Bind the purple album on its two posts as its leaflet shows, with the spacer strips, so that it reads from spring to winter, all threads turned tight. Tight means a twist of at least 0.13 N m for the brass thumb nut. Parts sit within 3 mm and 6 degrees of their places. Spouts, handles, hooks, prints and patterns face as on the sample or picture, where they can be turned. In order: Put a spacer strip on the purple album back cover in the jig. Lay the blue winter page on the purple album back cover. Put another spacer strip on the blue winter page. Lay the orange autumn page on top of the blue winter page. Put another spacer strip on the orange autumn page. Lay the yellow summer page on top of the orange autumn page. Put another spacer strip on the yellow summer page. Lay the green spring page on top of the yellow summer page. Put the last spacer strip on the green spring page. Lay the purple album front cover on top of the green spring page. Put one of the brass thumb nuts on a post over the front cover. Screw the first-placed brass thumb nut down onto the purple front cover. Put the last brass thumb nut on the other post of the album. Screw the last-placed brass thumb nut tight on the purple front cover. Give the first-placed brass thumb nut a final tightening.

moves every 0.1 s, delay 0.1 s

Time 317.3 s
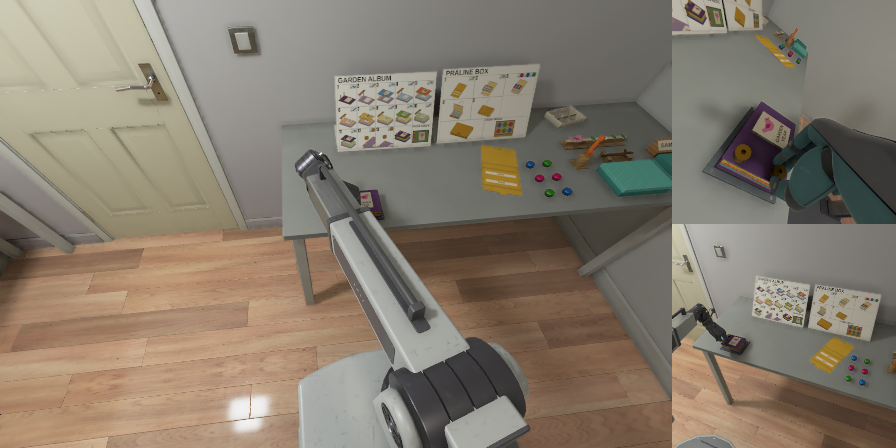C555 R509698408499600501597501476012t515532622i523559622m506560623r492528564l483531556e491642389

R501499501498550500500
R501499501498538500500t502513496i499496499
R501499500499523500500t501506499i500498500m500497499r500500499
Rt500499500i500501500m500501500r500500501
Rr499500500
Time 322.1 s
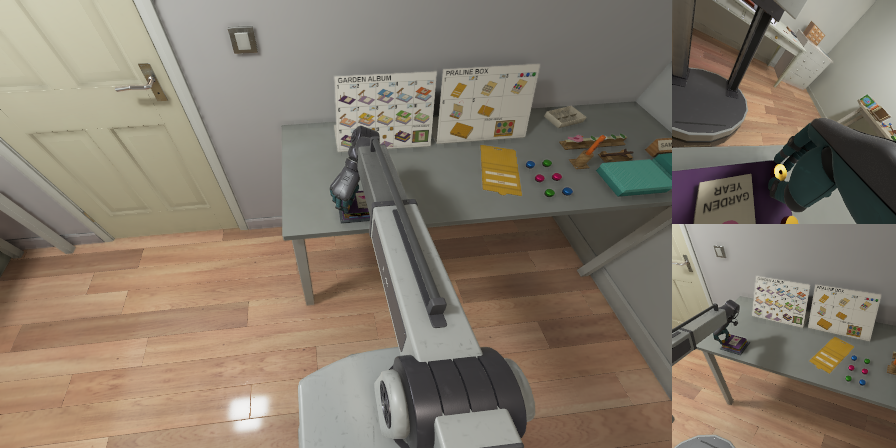C555 R509698408500600500445500417017t515530623i524563623m506561623r491532579l482532571e525643410

Ri500496499
hold
Ri500499500
hold
R501500501500509500500t500506498i500503500m500497499r500500499l501500500
R501500501500523500500t500509497i499501500m500496498r500499496l501500497
R501500501500538500500t500508498l502499496
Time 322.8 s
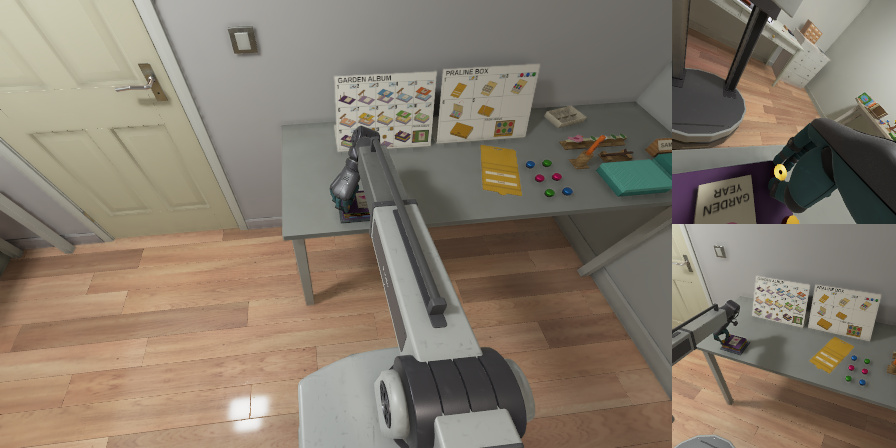C555 R509698408500600500433500426015t515531622i524561622m506562623r491531578l482532570e528643408

R501500500500549500500m500495498r500499496
R501500500500556501500t501508498i500498500m500494498r500499496l502499496
R500499500501558501500t501509497i500497499m499492497r500499496l501499496
R501499501501558500500t501510497i500497499r500499496l501499496
R501500501501558500500t501511496i499496499m499491496r500499496l501500496
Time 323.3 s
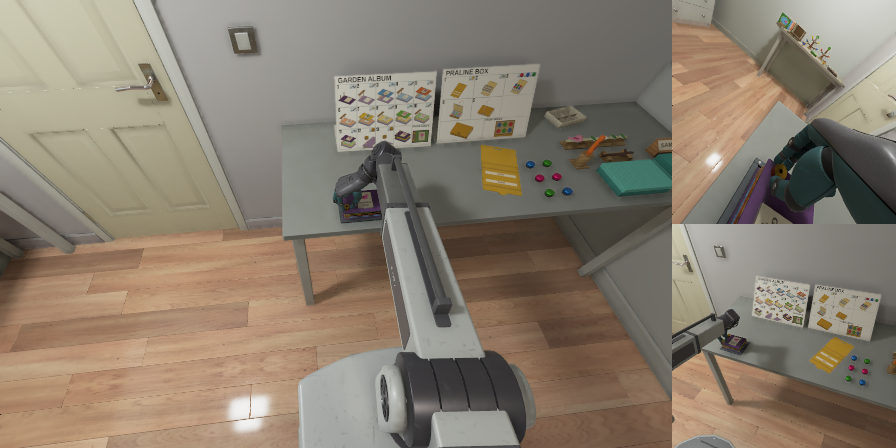C555 R509698408501600499401501511014t515533622i523561622m506561623r492530572l483530563e538642386

R500500500501558501500t501512496r500499496
R500499500501557500500r500499496l501500497
R500499501501555500500r500499496
R500500501501551500500r500500496l500501498
R500500500501548500500
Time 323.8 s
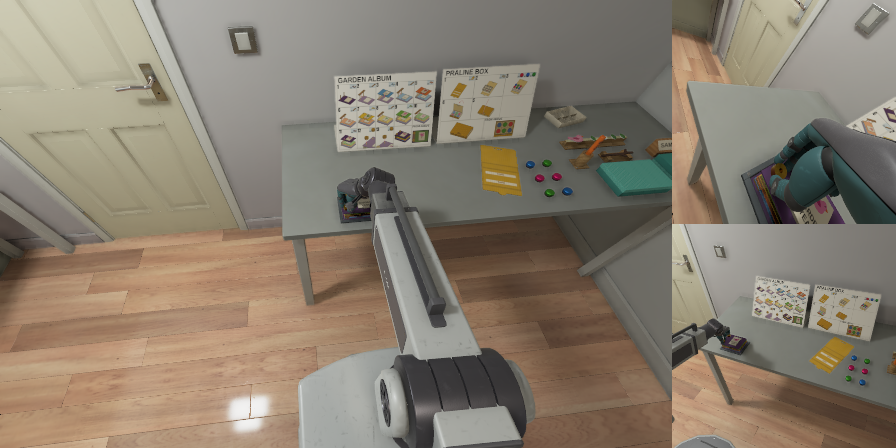C555 R509699408500600498454501589013t516533622i523561622m506561623r492528567l484530558e529641363

R500499500501547499500r500500497l500501499
R500500501501546499500
R500499502501549499500i500495499r500500497
R500499502500554499500
R501499502500557499500
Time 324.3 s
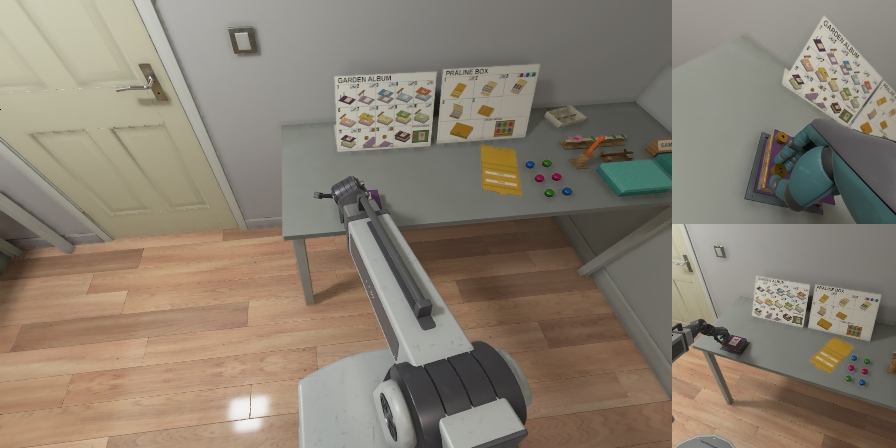C555 R509699408499600499539502592013t516533622i524561622m506561623r492529565l483531557e510641360

R501499501501558499500
R501499501500558499500
R501499501499558499500
R501499501499557499500
R501499501499557499500t500512496m500494498
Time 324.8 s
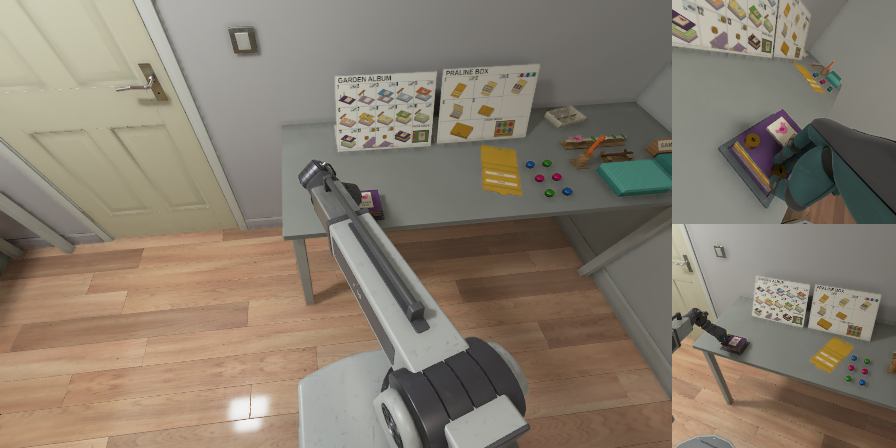C555 R509699408499600500599501515012t516533622i524560622m506560622r492529564l483531557e493642379

R501500501499558500500
R501499501499557500500
R501499501498548500500
R501499501498537500500t501510497
R501499501499522500500t501504499i499499500m500497499r500500499
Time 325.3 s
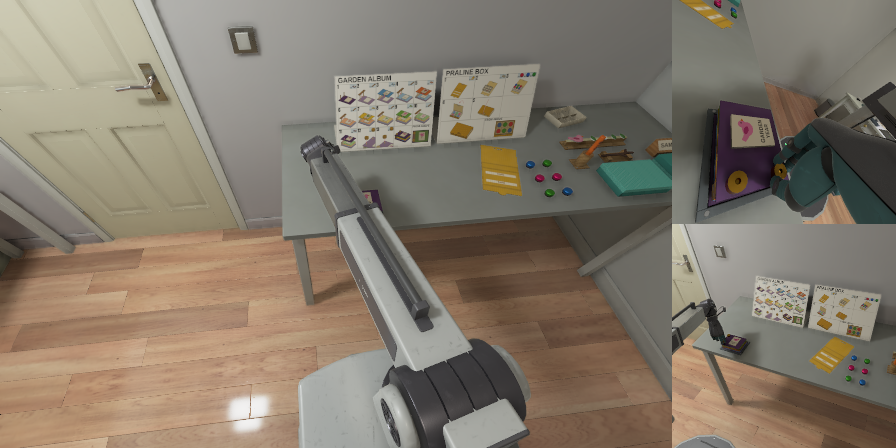C555 R509699408500600500574500432012t514533622i524560622m506560623r492529564l483531557e495643402

Rt501500500i500501500m500500499r500500501
R501499500t500499500m500501500r499500500
Ri500501500r500500499
Rt500499500i500501500m500501500r500500499
Rt500498500i500503500m500502500
Rt501494499i500506500m500507500r500500502l500500502
Rt501492500i500509500m500509500r500501506l500500506
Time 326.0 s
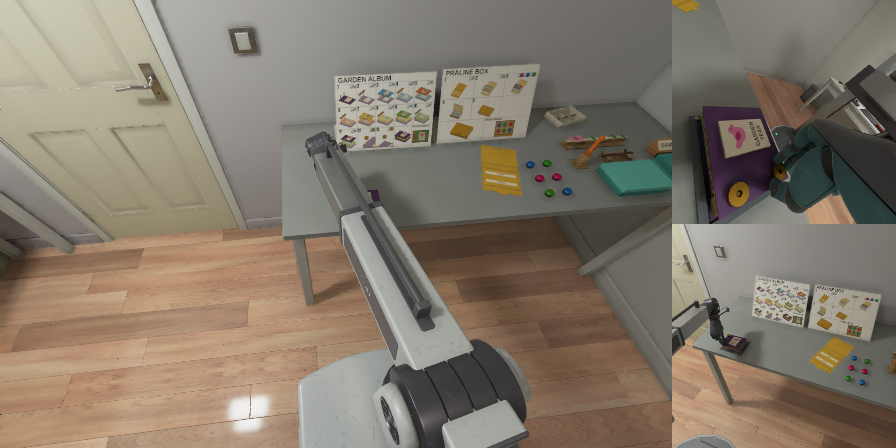C555 R509698408500600500569500427019t514529622i524563623m506563623r492529565l483531557e496643404

Rt501494500l500499507
Rl499501506
Ri500502500r499501503l500500504
Rr499501503
R501500501500490500500r499501503l500501502
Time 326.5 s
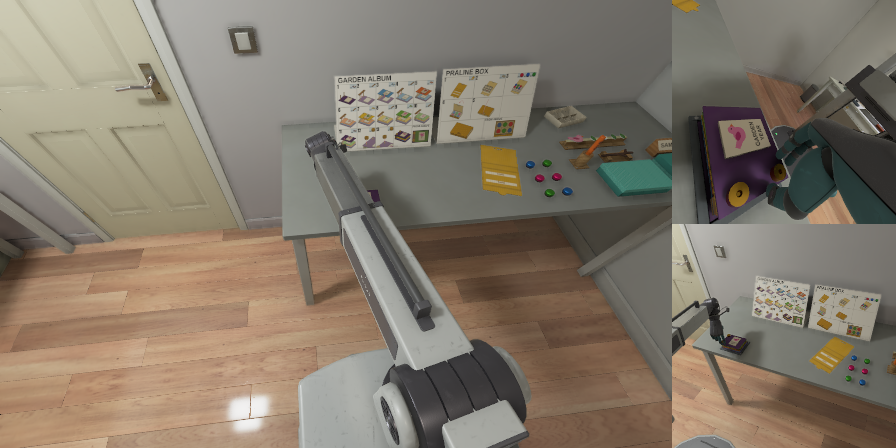C555 R509698408500600500569500427034t515523622i524572623m506572623r492530572l482531565e496643404

R501500501500476500500r500501503l500501502
R500500500500460500500r500501503l500501502
R500500500500449500500l500501502
R500499500500444500500r500500502l500501504
R501499501501443500500m501500500
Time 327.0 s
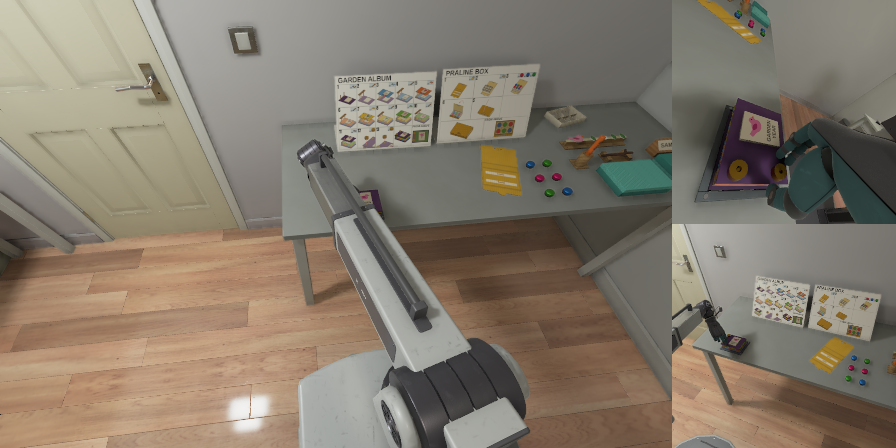C555 R509699408499600499599501489034t515522622i524572623m506572623r491531577l482532568e491642386

R501499501501443500500l500500502
R501500500501443500500
R501500500501442500500
R500499500501442500500
R500499500501444500500
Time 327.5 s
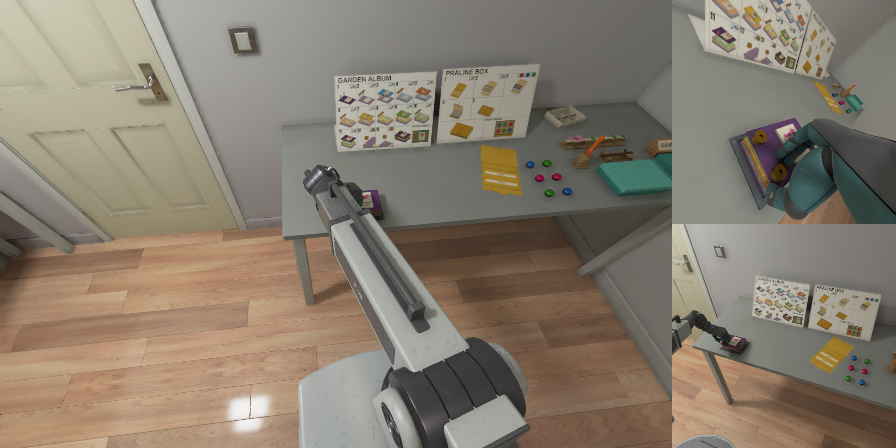C555 R509699409500600498569501573034t515522622i524572623m507572623r491531578l482532570e504641363

R501500500501446501500
R502500500501449501500
R502499501501452501500
R502499501501454501500
R501500502501453501500
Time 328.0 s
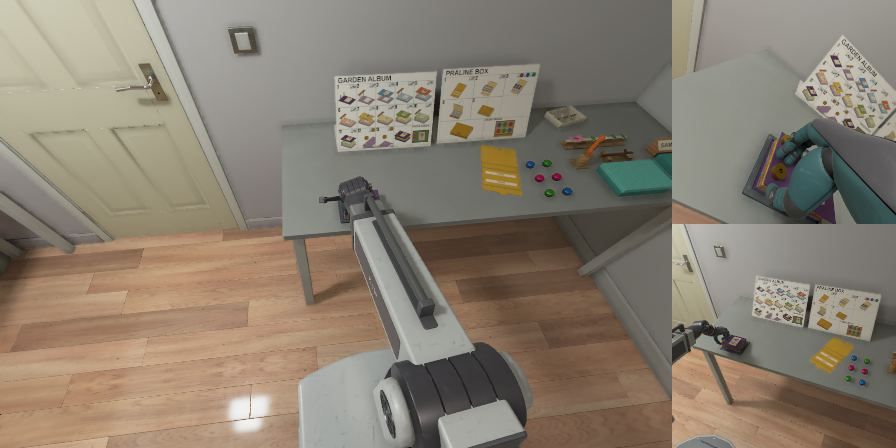C555 R509699408501600499484501599034t515522622i524572623m507572623r491531578l482532570e523641360

R501499502500451501500
R501499502500448502500
R501499501500445502500
R501500501499443501500
R501500501499442501500t500501500m500499500
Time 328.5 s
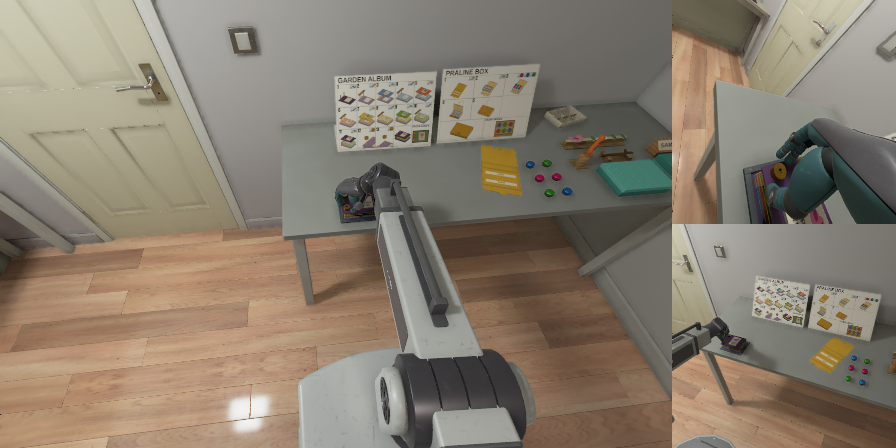C555 R509698408501600500412501547034t515522622i524572623m507572623r491531578l482532570e537642377

R500500501499442501500t500505500i500496500m500495500
R500500501499442501500
R501500501498442500500t499505500i500496500m500495500
R501500501498443500500t499504500i500496500m500495500
R501500502499452500500t499503500i500496500m500495500
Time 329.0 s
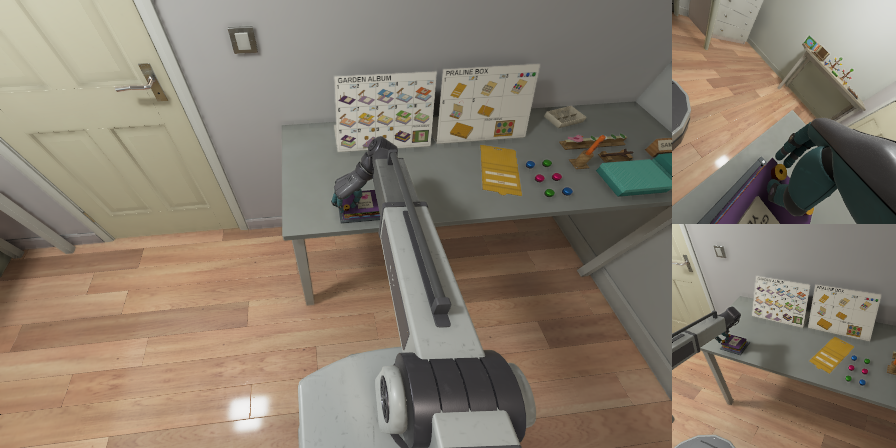C555 R509699408500600501414501449024t515528622i524568623m507566623r491531578l482532570e532643403

R500500502499464500500t499504500i500496500m500495500
R500499501498479500500t500504500i500496500m500497500
R500500501499491500500t500504500i500496499m500500499
Rt500499500i500496500m500501500
R501500500
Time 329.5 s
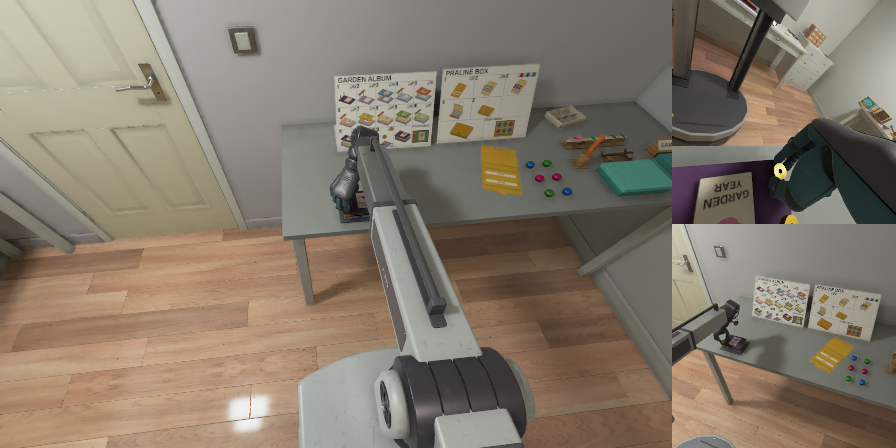C555 R509698408500600500445500416016t516532622i524562623m507563623r491531578l482532570e525643410

Rt500505498i499501500m499497499r500500499
Rt500510497i499498500m499494498r500499497l501500498
Rm500495498r500499496l502499496
R500500500499501500500t500509497i499497499m500495498r500499496
R500500500500511500500t501511497i499496499m500494498r500499496l502499496
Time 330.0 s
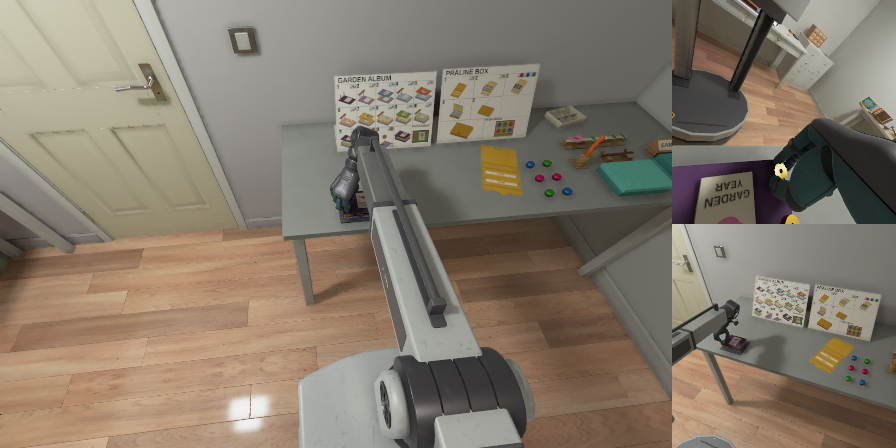C555 R509699408500600500445500417014t516533622i523561623m506562623r492530575l483531567e525643410

R501500500500524500500t501512496r500499496l501499496
R501500500500539500500i500495499m500493498r500499496l501499496
R500500500500550500500t501513496m499492497r500499496l501499496
R500500500500556500500t501514495i499494498m499491496r500499496l501500497
R500500501501558501500t501515494i499494498r500499496
